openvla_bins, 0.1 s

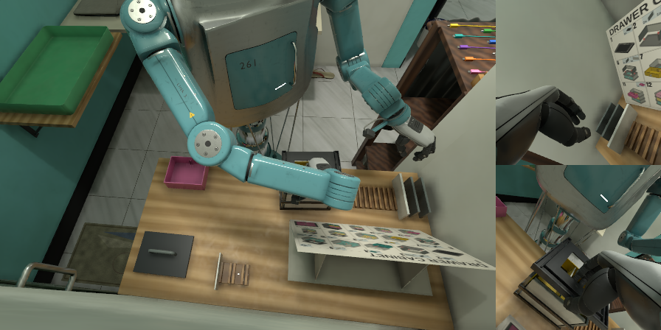R 188 54 747, 6 48 87, 4 -87 48, 31, tips 15 22 124, 21 68 125, 4 68 125. L 470 -30 743, 30 52 80, -83 -28 49, 16, tips 15 -31 124, 21 -62 125, 4 -62 125. Base. Camera 878, -6 -48 -88

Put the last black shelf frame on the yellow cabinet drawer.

128 129 130 128 128 128 45 128 128 128 128 128 128 128 128 128 128 128 128 128 128 128 43 128 128 128 128 128 128 128 128 128 128 128 128
